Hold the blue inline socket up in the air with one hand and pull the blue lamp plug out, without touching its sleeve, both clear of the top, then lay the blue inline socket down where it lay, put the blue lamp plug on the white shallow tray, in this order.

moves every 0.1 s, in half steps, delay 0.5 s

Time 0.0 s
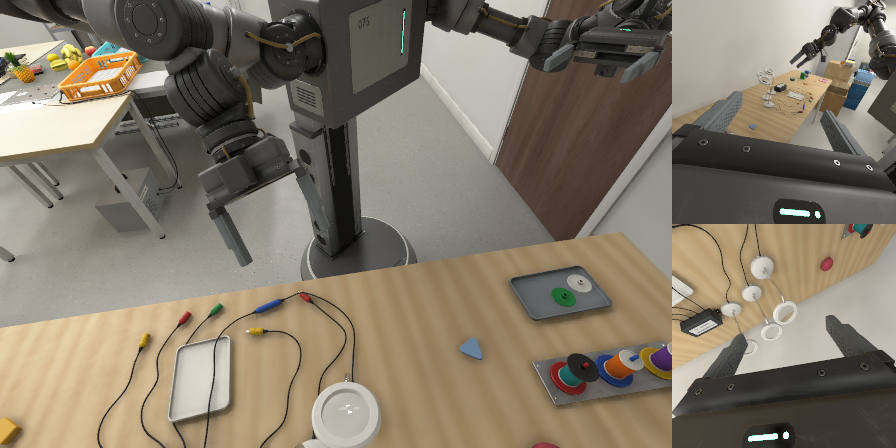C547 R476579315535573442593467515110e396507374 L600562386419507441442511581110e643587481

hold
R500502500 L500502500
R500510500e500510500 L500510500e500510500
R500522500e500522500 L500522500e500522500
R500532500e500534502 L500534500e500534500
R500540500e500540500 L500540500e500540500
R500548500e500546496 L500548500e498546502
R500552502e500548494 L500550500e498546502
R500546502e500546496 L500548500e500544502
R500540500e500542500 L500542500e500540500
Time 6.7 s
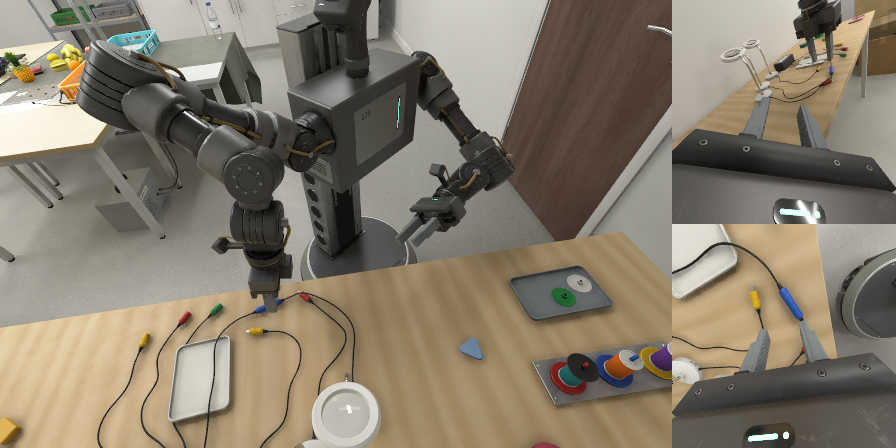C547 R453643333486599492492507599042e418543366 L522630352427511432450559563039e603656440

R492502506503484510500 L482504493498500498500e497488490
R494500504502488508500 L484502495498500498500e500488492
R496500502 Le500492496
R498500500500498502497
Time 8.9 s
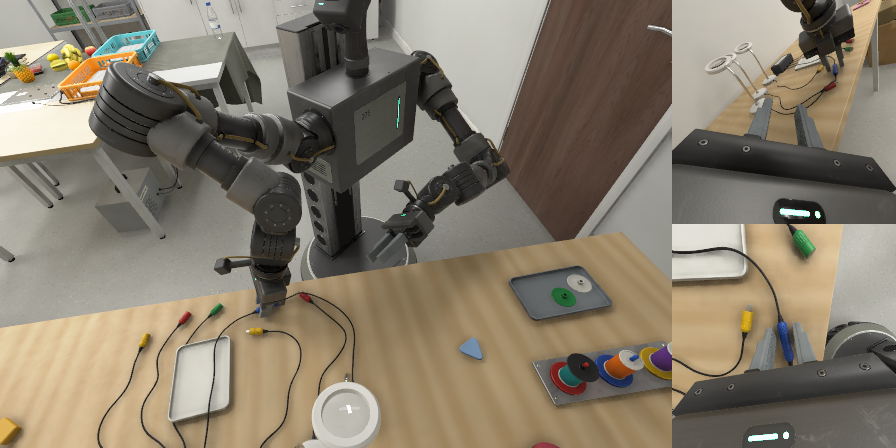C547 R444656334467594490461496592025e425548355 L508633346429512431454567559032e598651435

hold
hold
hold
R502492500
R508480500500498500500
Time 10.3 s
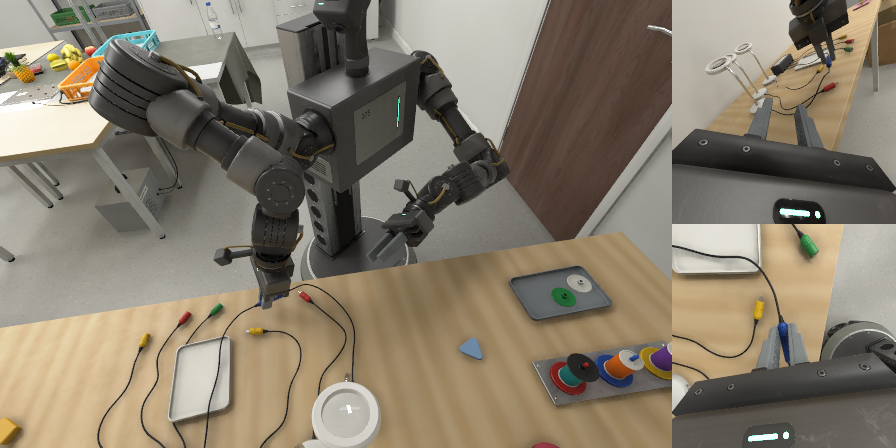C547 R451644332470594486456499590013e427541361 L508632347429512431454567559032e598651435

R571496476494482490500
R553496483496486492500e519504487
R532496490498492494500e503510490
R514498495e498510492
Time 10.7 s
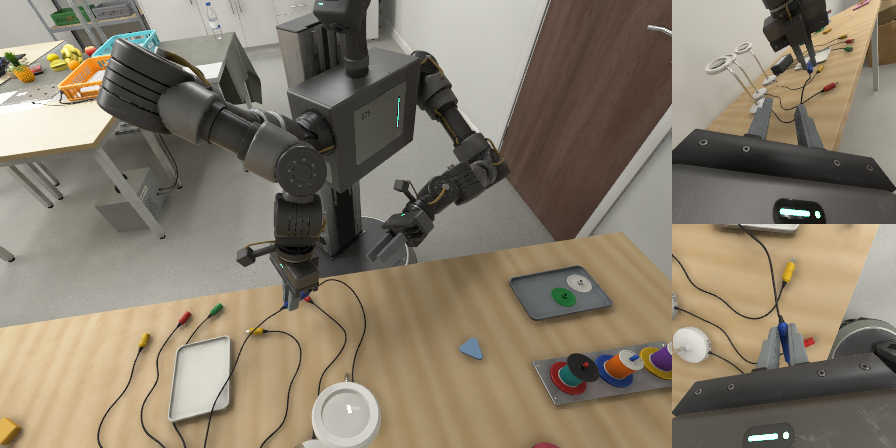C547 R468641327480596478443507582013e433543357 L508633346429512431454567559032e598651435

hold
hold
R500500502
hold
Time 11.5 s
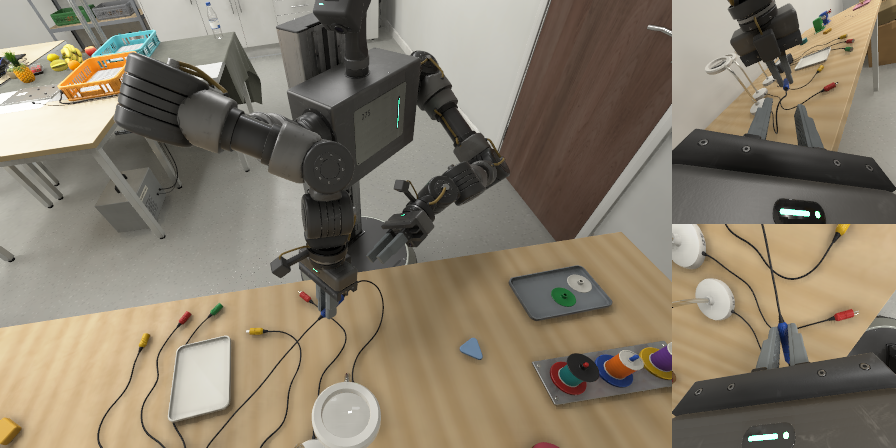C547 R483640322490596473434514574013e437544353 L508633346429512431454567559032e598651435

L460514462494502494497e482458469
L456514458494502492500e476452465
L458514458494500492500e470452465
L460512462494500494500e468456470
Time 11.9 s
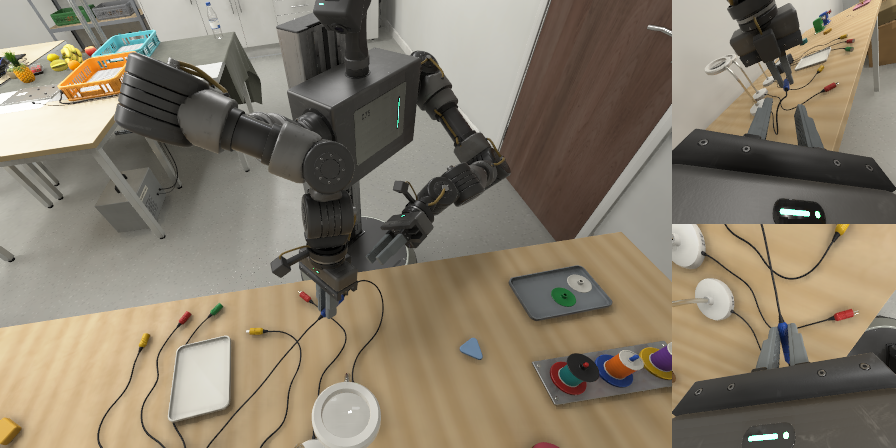C547 R483640322490596473434514574013e437544353 L506633345428511431455568558032e598650434

L464510466e467462474
L468506470e467466478
L473504473498500500497e469470482
L479504479
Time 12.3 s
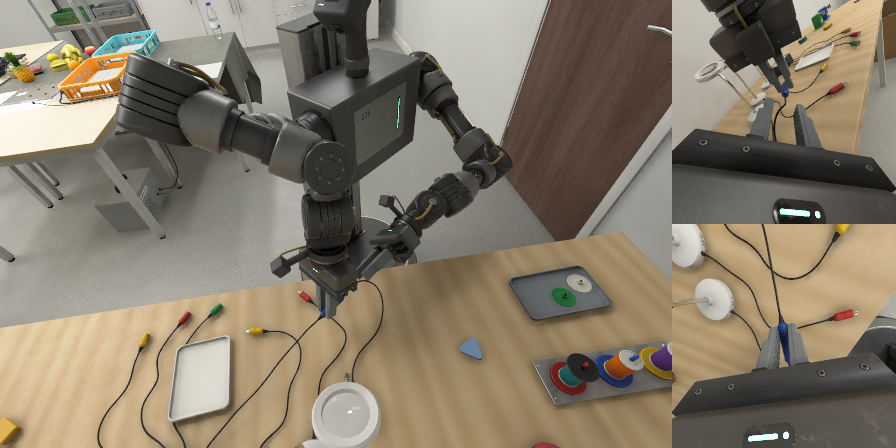C547 R482640322490596473434514574013e437544353 L497636336428511431459572555029e593640426

L485502485
L492500492
hold
hold
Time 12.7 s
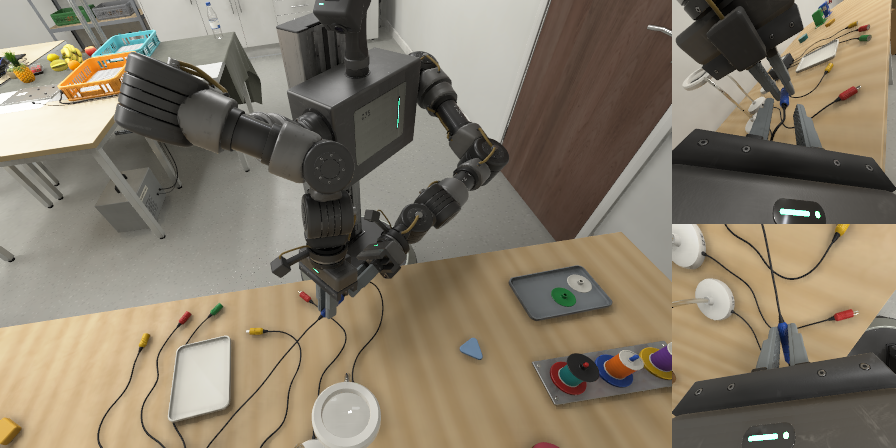C547 R482640322490596473434514574013e437544353 L490638329428511431460574554026e585633421

L500500502500500500474
hold
hold
hold
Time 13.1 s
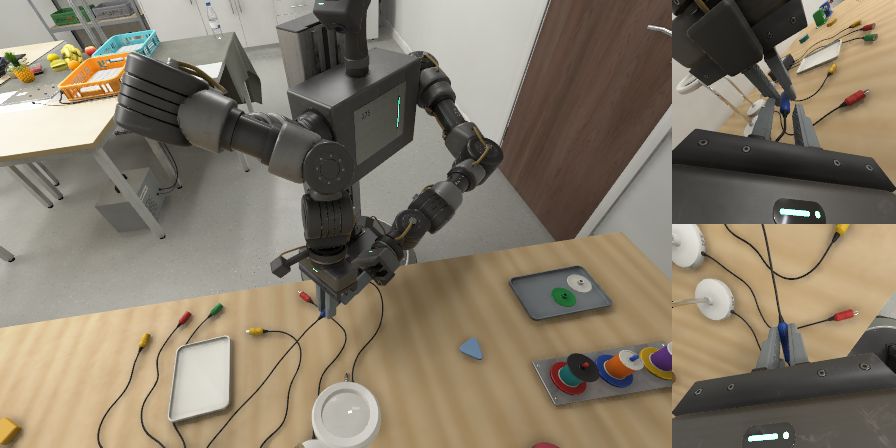C547 R482640322490596473434514574013e437544353 L488638327428510431460574554026e582632420

hold
hold
L504498504
L510498507
L515498511
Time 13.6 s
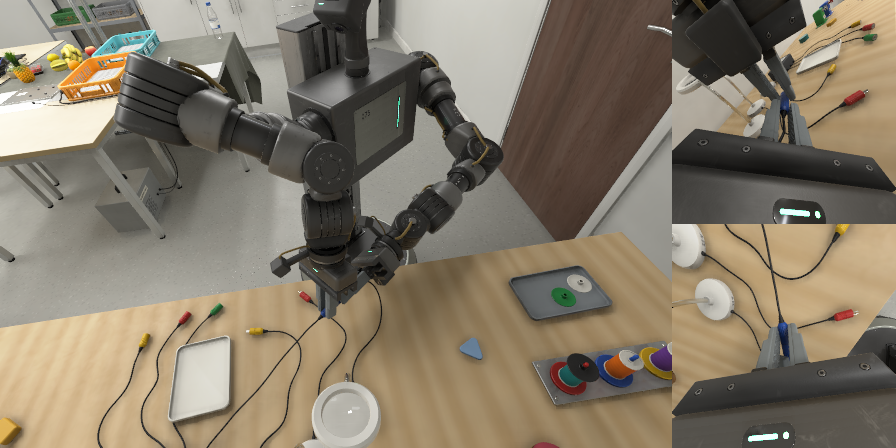C547 R483640322490596473434514574013e437544353 L488638327428511431460574554012e582632420

L519498515
L521496517
L519496517
L513498513
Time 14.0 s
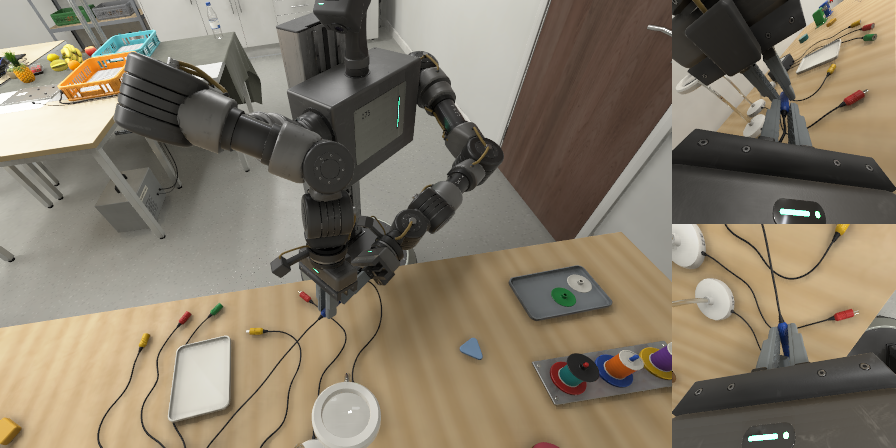C547 R483640322490596473434514574013e437544353 L488638328428511431460574554012e583632421

L510498509
L506500506
hold
hold
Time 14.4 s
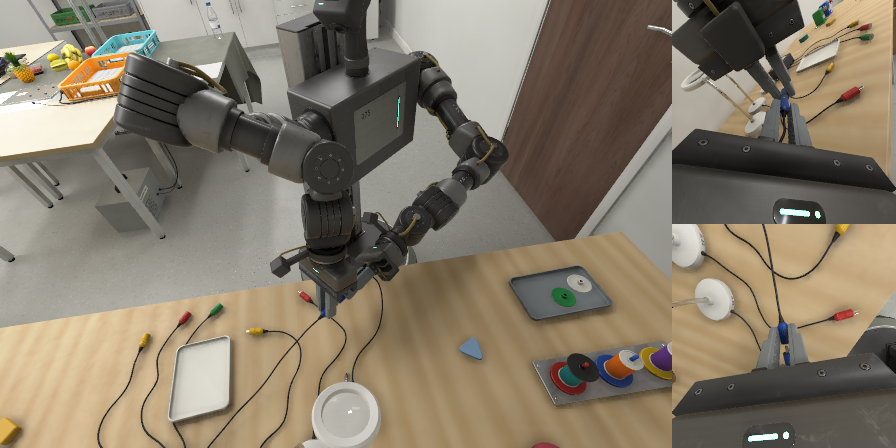C547 R483640322490596473434514574013e437544353 L492638331428511431460574554012e588633422

hold
R492498504500502502500
R480498509500504502500
R461496516502510504500
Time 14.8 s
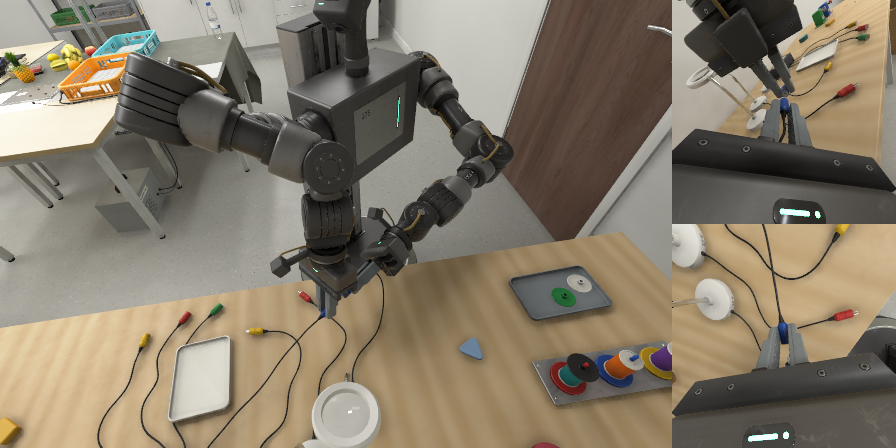C547 R483640322490596473434514574013e437544353 L494638332428511431460574554012e590633423

R441494525504516508500
R422494532507520512500
R412494536509522514500
R408496539509524514500e464486540
R410502537507524512500e470486538
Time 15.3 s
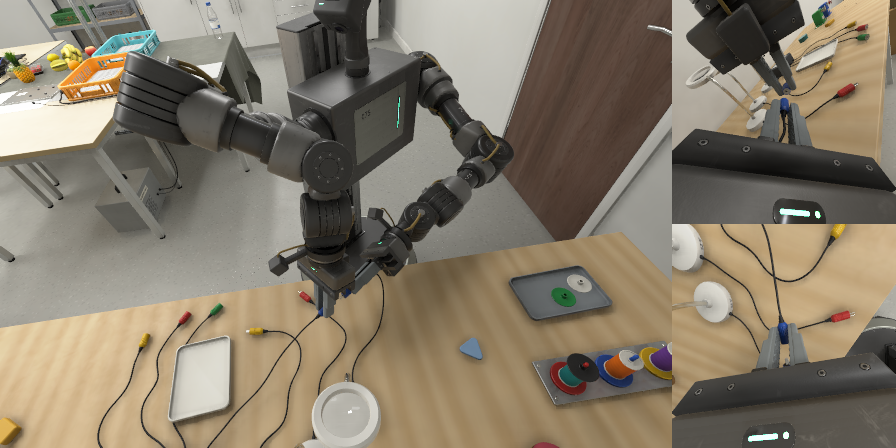C547 R480640323488596473436513575013e434544354 L494638332428510431460574554012e590633423

R427516526504520510500e475504515
R443534517504514508500e490510497
R464546504504508506500e507506488
R478546499502506504500e509514478
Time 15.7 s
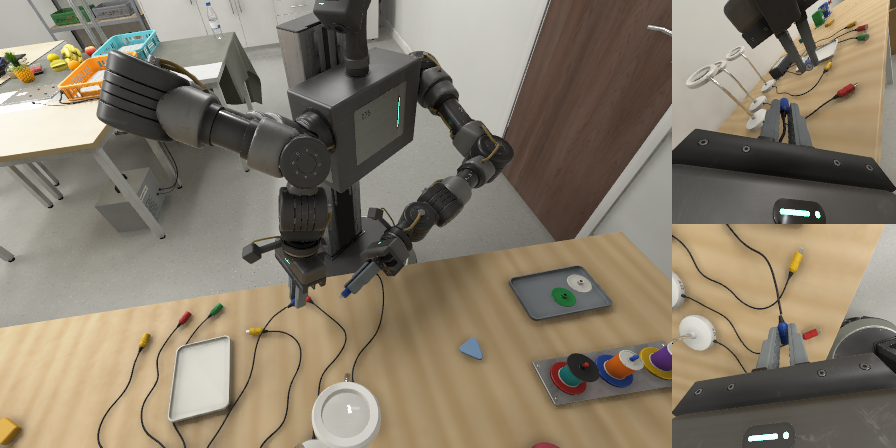C547 R463639330477595481447504585013e426543361 L494638332428511431460574554012e590633423

R486546499e503526472
R488544499500502500500
R490536497
R494524498
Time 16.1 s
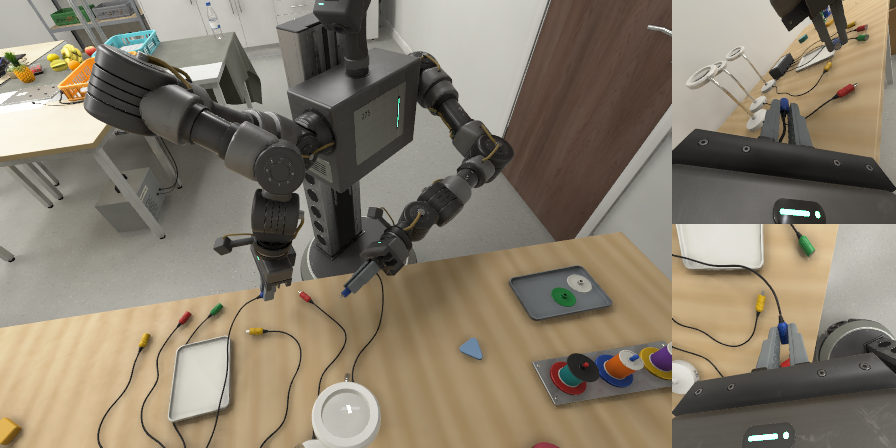C547 R449642335470594487458499591013e422544362 L494638332428511431460574554012e590633423

R498512500500500502500
hold
hold
hold
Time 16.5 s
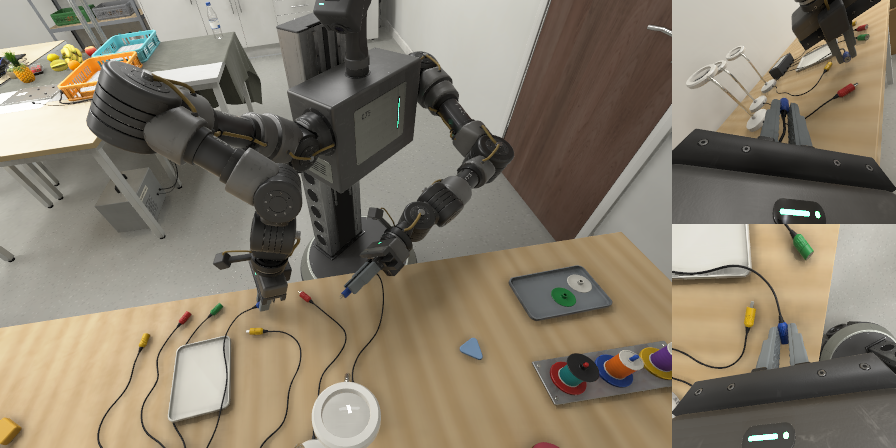C547 R445653334468594489461497592013e423549356 L494638332428511431460574554012e590633423

R500500500500500500513
hold
hold
hold
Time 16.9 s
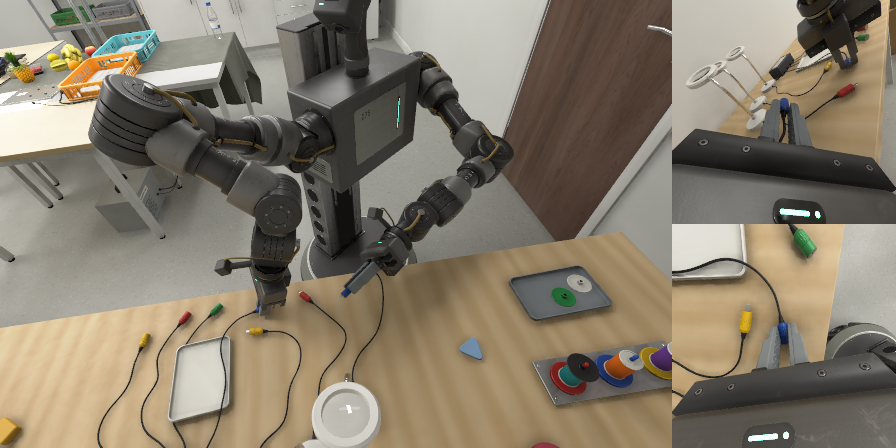C547 R444656334467594489461496592013e423550355 L494638332428510431460574554012e590633423

hold
R500492500502500498500
R502480500504500496500
R510462499508498492500
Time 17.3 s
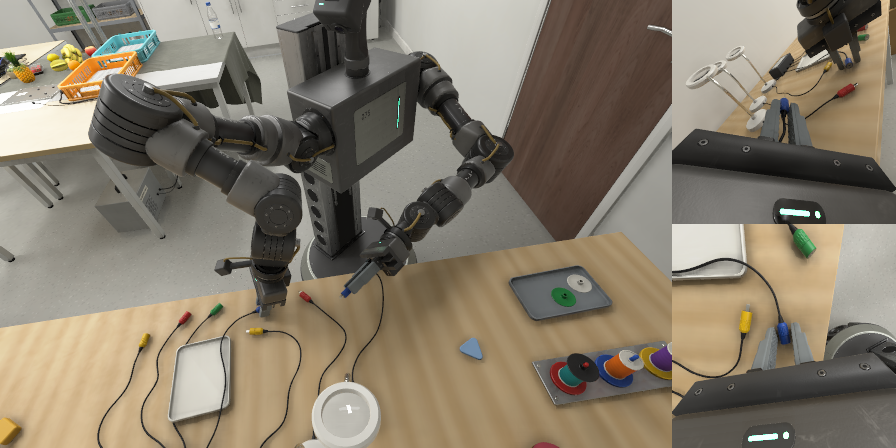C547 R444656334467594490461496592026e423550355 L494638332428511431460574554012e590633423

R520450497513494489500
R544454490519492485500
R565464483523492481500
R577472478525492479500
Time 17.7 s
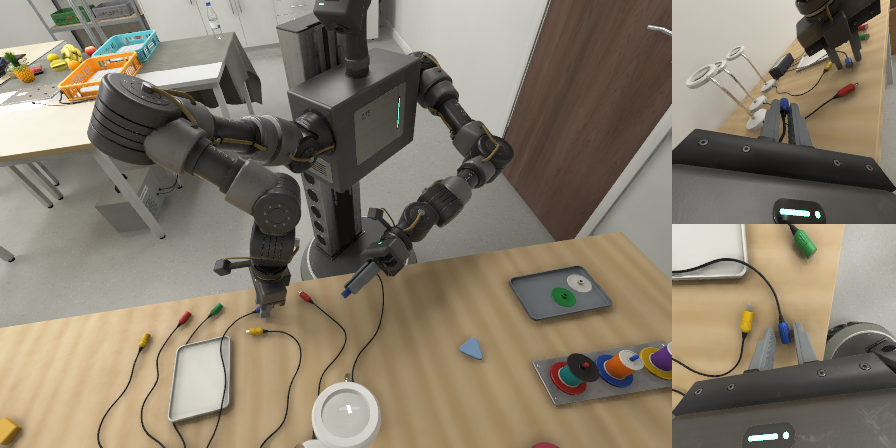C547 R444654334468594491461496592026e422550356 L494638332428511431460574554012e590633423

R579474478527490479500
R579474478527490477500
R581474480527492477500
R579474480525492479500
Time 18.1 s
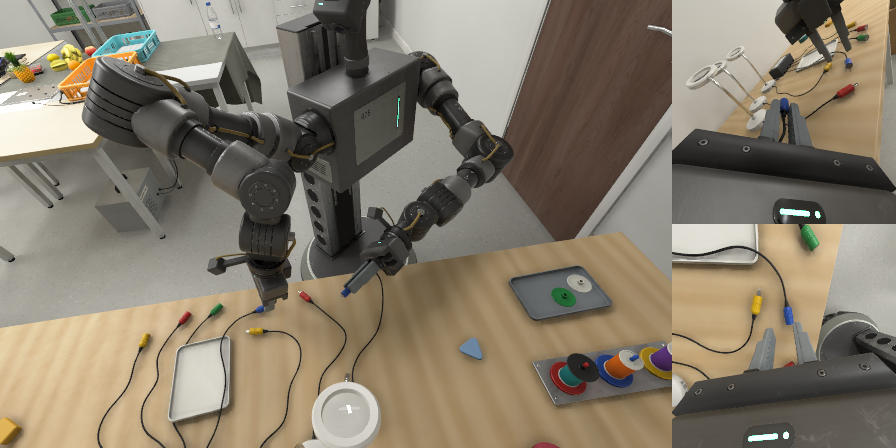C547 R453644332479598502455489589026e422546360 L494638332428511431460574554012e590633423

R577474480525490479500
R573474486525490477500
R564478497525492479500
R549490512521494481500
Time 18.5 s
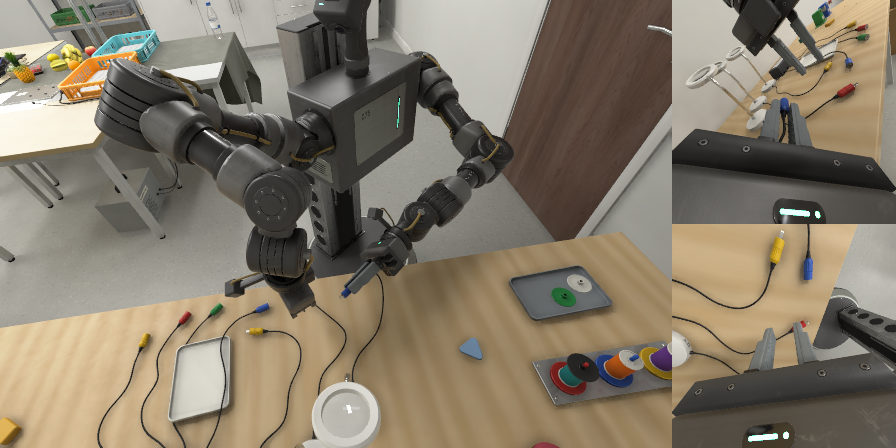C547 R470639327495598521447480582026e431546354 L494638332428511431460574554012e590633423

R533504522517494485500
R517516525509496490500
R509524522
R505524516
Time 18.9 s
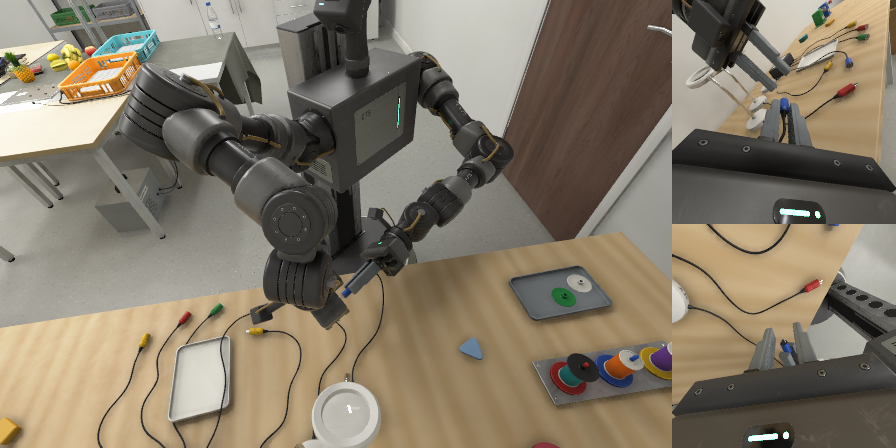C547 R486633324507592539437474574026e441547349 L494638332428511431460574554012e590633423

R503520510
R502510506
hold
hold
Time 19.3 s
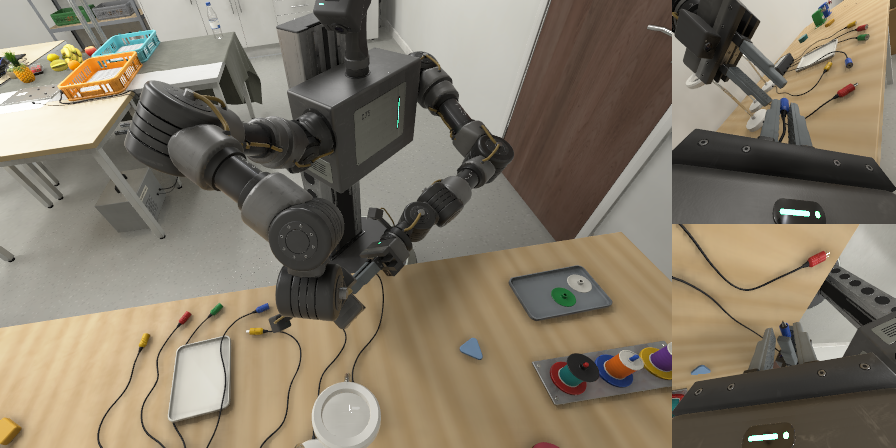C547 R491636329513588546433473569026e439552346 L494638332428511431460574554012e590633423

R500500500502500500474
R500500500
hold
hold
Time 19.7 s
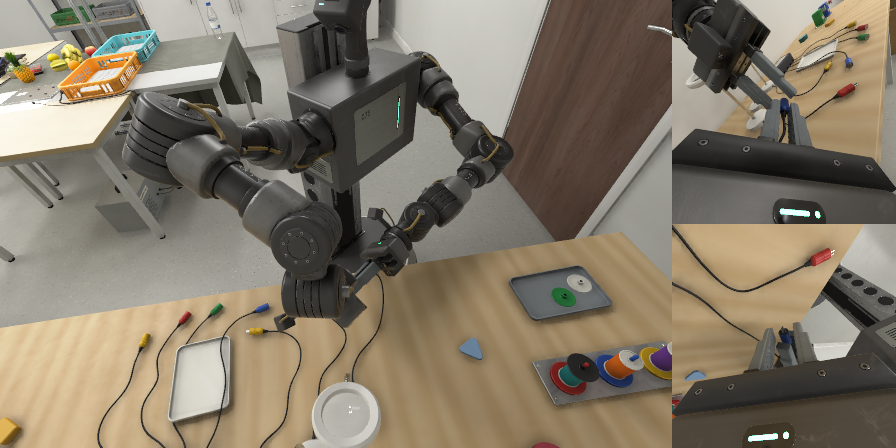C547 R491639330513588546433473570026e438553345 L494638332428511431460574554012e590633423

hold
hold
L500500500500500500514
hold
hold
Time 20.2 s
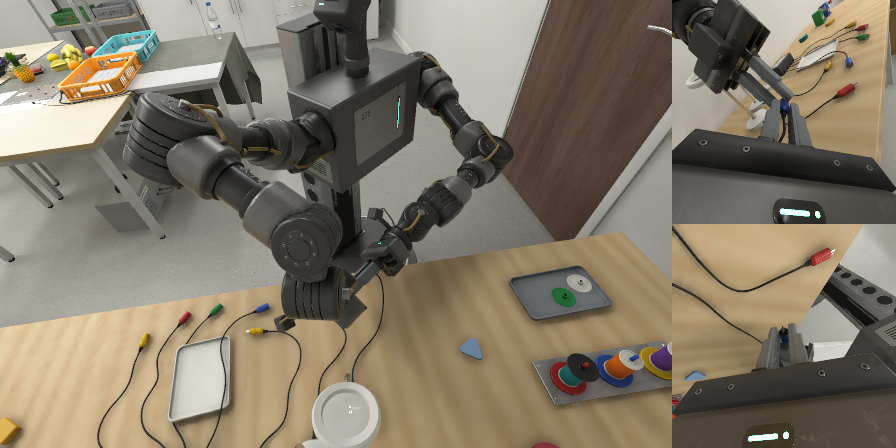C547 R491639330513587547433472569013e439553345 L494638332428511431460574554012e590633423

hold
hold
hold
R494500498498502500500 L504498506
R486500495498504500500 L513496511
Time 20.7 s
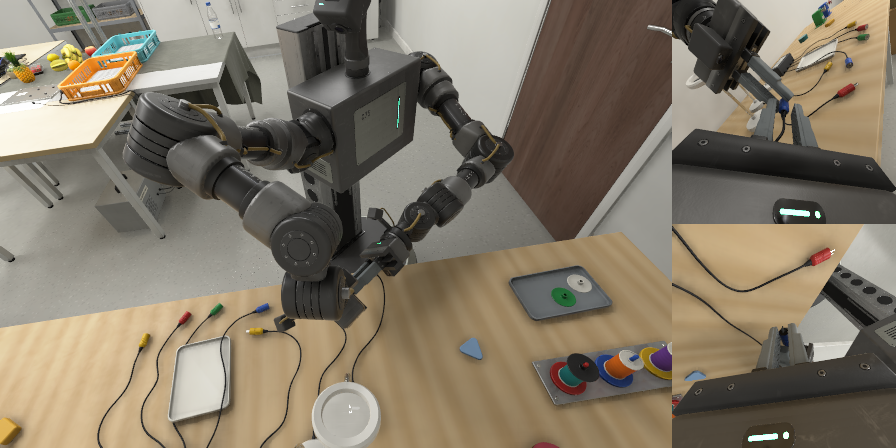C547 R491639330513587547433472569013e439553345 L494638332428510431460574554026e590633423

R467498488496508500500 L525492527
R443498477494512498500 L538486544
R422498468492516498500 L543474562
R408500461490520499500 L542460576
R402502457488522501500e437514527 L538454578
R400504457488522501500e439516527 L532456572
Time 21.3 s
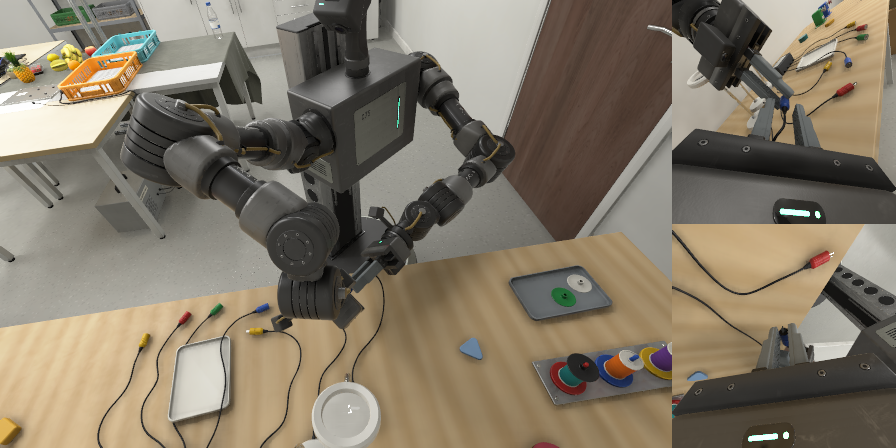C547 R489639329514588546435473571013e435554346 L495637334428511431460574554026e594633425

R398506457488524501500e443516527 L523466557
R398506457486524501500 L516478537
R398508455486526501500 L509488520
R398510453486528499500
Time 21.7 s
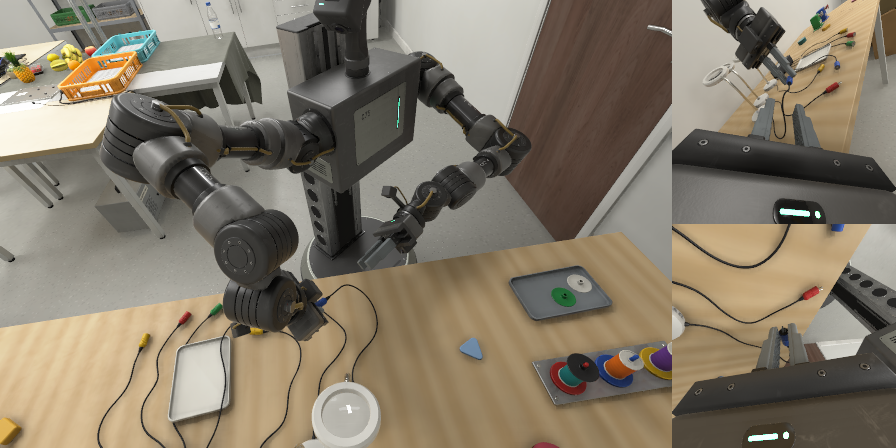C547 R475639323521590539443478579013e425555350 L503632346428510431459574553026e605631430

R398510453486528499500
R398510455486526501500
R404516459486524501500 L500498500
R416524464488522501500
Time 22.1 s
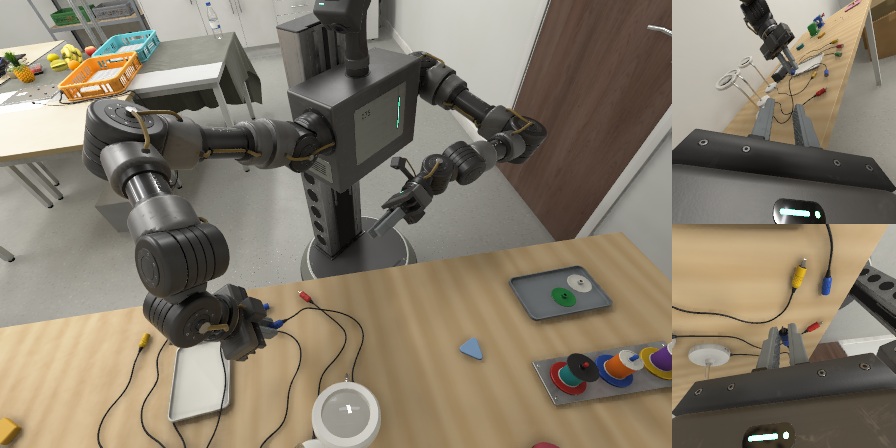C547 R450640313528593525460488591013e410560357 L509625358428510431459574553026e615627435

R436526471490516501500
R461522482494510500500
R480512491496506500500
R492504496
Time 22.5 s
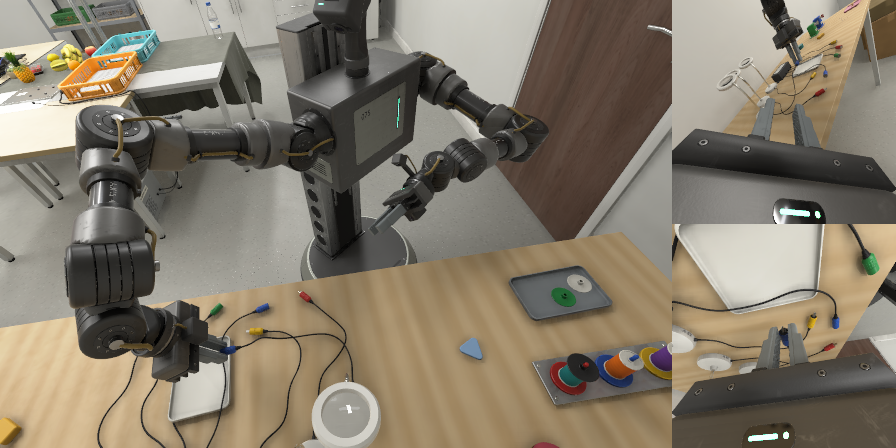C547 R429642303533594510479498598013e402564361 L509624359428511431460574554026e615627435

R498500500
hold
hold
R500504500
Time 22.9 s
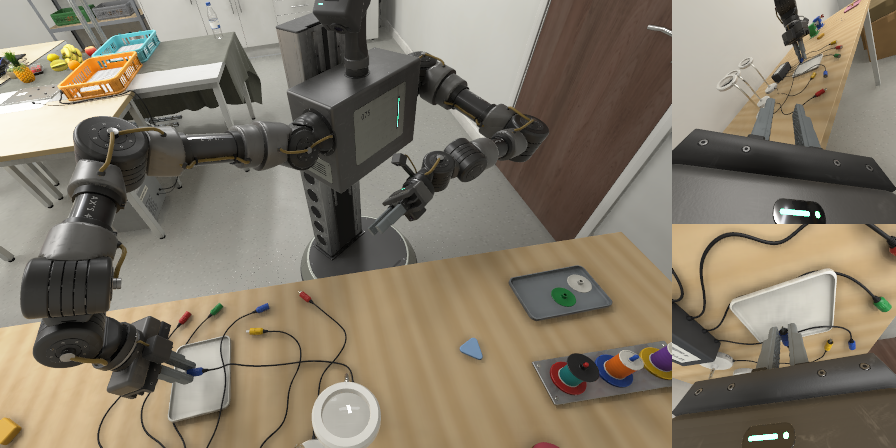C547 R417647298534594501489503599013e399569362 L509624359428511431460574554026e615627435

R498512500
R498522500
R498526498
R496522498
R496514500500500500510e496516496
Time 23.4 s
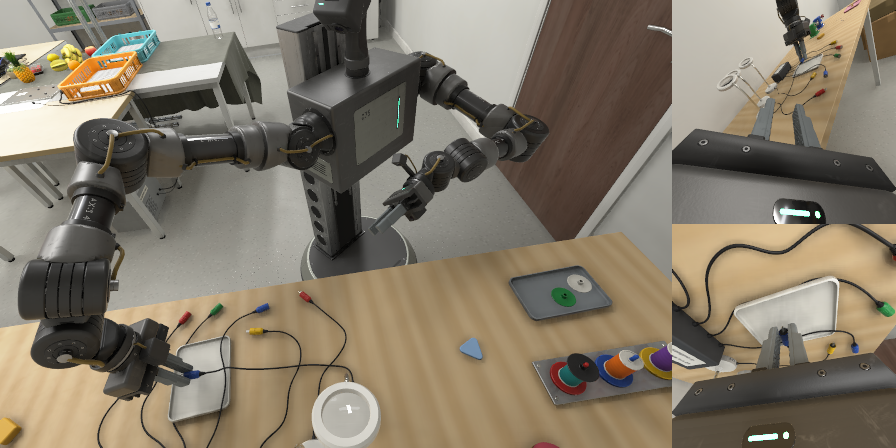C547 R416648297534594500489504599013e399569362 L509624359428511431460574554026e615627435

R500506502
hold
hold
hold
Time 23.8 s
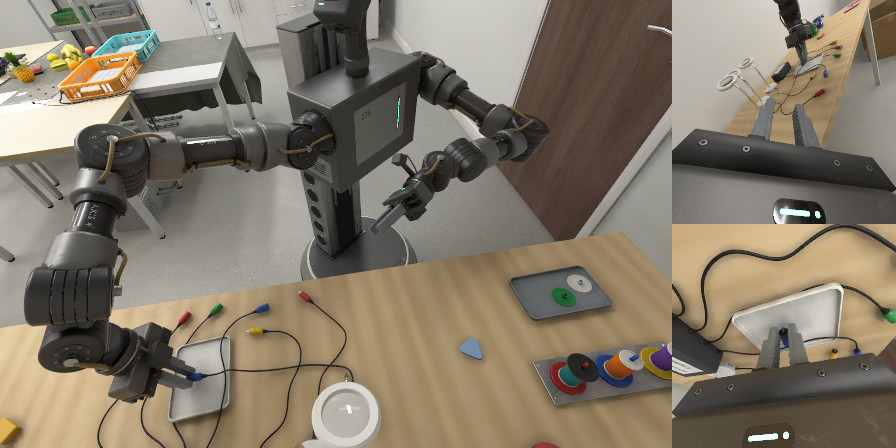C547 R416653297534594500489504599013e398572361 L509624359428511431460574554026e615627435

hold
hold
R500488500
R500474502
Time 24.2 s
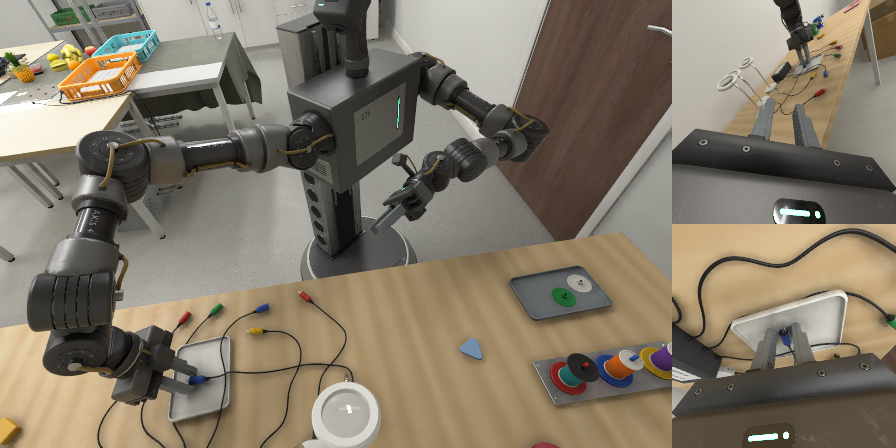C547 R416654297534594500489504599023e397573361 L509624359428511431460574554026e615627435

R502452506
R507434516
R516422537
R525422557
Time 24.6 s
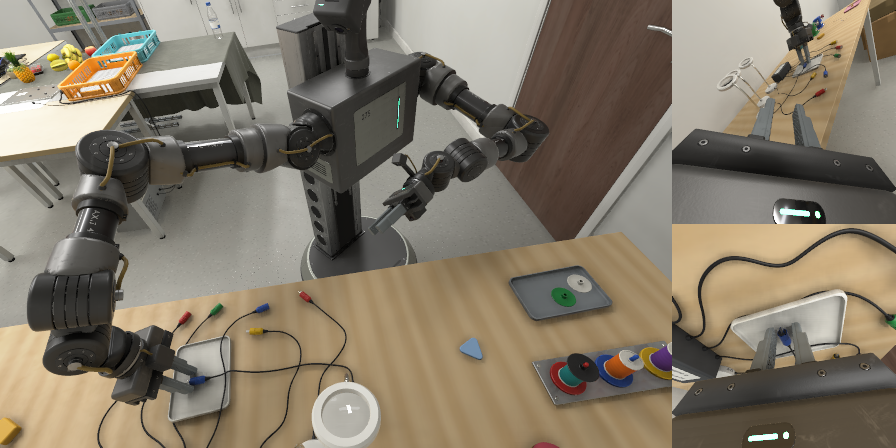C547 R416654297534594500489504599023e397573361 L509624359428511431460574554026e615627435

R525430561
R523442555e495454554
R516460537e500464540
R511476523e499482524
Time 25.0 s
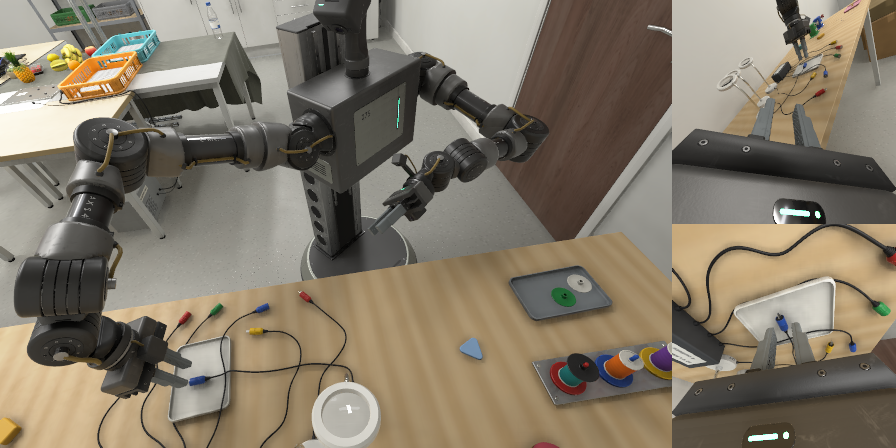C547 R417643299534594500489504599023e398564366 L509624359428511431460574554026e615627435

R505490512e498496508
hold
hold
hold
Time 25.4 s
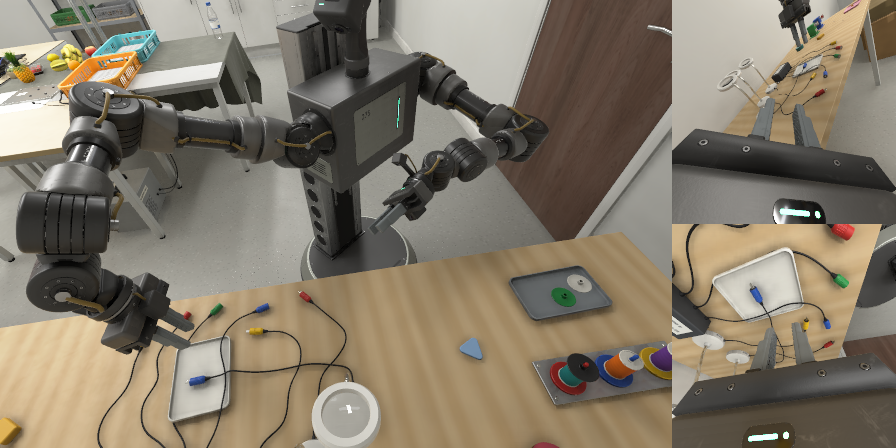C547 R422629311534594500489504599023e396555378 L509624359428510431460574554026e615627435

hold
hold
hold
hold
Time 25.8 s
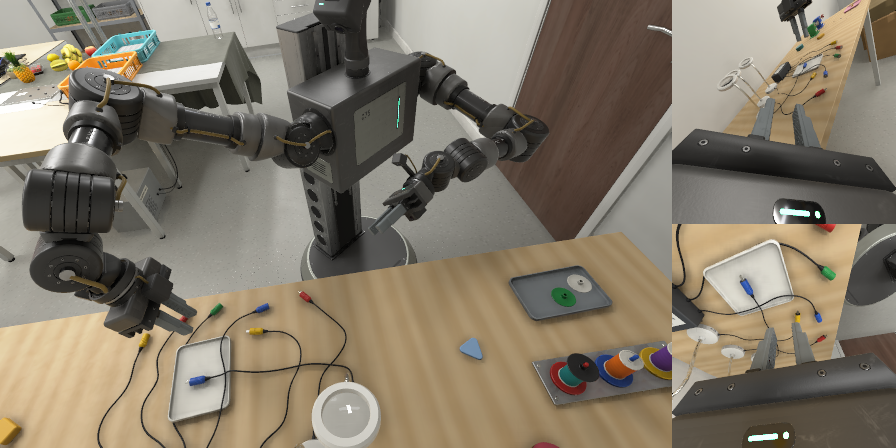C547 R422627313534594500489504599023e396555379 L509624359428511431460574554026e615627435

hold
hold
hold
hold
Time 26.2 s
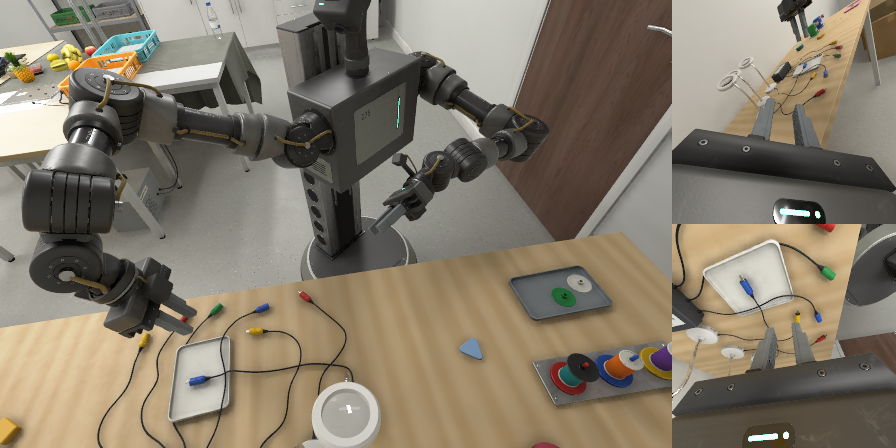C547 R422627313534594500489504599023e396555379 L509624359428511431460574554026e615627435

hold
hold
hold
hold
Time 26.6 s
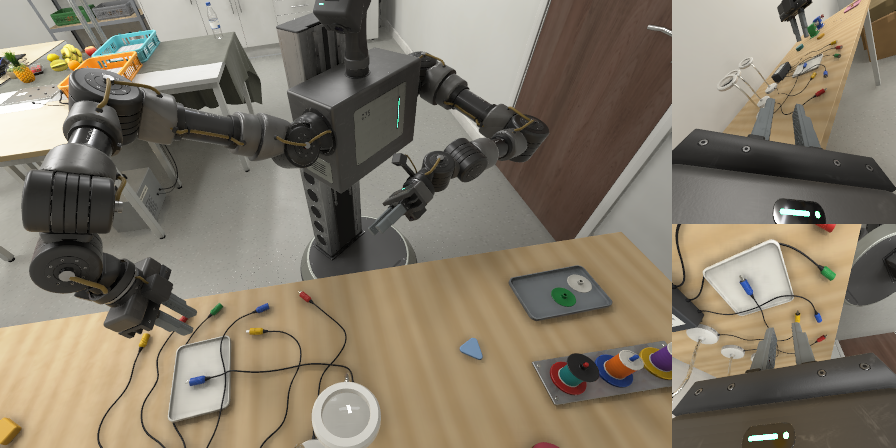C547 R422627313534594500489504599023e396555379 L509624359428511431460574554026e615627435

done
